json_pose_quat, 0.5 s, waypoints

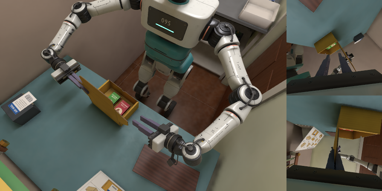R 571 -149 176, 7 98 -21, -100 7 0, 2. L 549 140 171, -10 -88 -46, 89 -29 36, 36. Base. Camera 733 247 794, -42 -23 -88, -57 82 6
{"right": {"position": [0.571, -0.149, 0.176], "rotation": [0.461, -0.532, 0.567, 0.428], "gripper": 0.002}, "left": {"position": [0.549, 0.140, 0.171], "rotation": [0.421, 0.742, 0.423, -0.308], "gripper": 0.036}, "base": [0.000, 0.000, 0.000]}

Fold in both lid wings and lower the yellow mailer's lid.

{"right": {"position": [0.552, -0.148, 0.173], "rotation": [0.512, -0.574, 0.521, 0.370], "gripper": 0.001}, "left": {"position": [0.575, 0.147, 0.173], "rotation": [0.477, 0.606, 0.485, -0.413]}}
